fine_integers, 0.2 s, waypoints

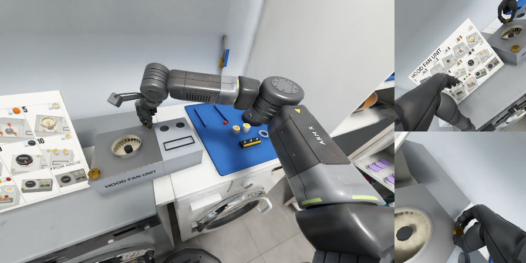R 582 3 108, 0 1 -100, 94 34 0, 16, tips 16 31 123, 24 62 125, 6 63 125, -10 40 64, -22 39 58. L 332 422 204, 0 0 -100, -100 9 0, 96, tips 15 12 123, 21 -106 124, 4 -106 125, -13 -107 122, -28 -104 102. Base. Head -20 35. Camera 144 -28 442, 68 -28 -67, -34 -94 5
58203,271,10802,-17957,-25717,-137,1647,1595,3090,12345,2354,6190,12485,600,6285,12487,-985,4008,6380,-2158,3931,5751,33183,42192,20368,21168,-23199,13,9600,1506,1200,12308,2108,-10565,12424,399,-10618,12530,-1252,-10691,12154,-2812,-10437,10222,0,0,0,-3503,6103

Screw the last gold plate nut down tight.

58174,197,10881,-18723,-25165,-113,54,1794,5739,11297,2183,4836,11997,505,4891,11891,-985,4007,6093,-2095,3928,5640,33183,42179,20383,21175,-23207,18,9600,1506,1200,12308,2108,-10564,12424,399,-10618,12530,-1252,-10691,12154,-2813,-10437,10222,-5,-2,-1,-3498,6103
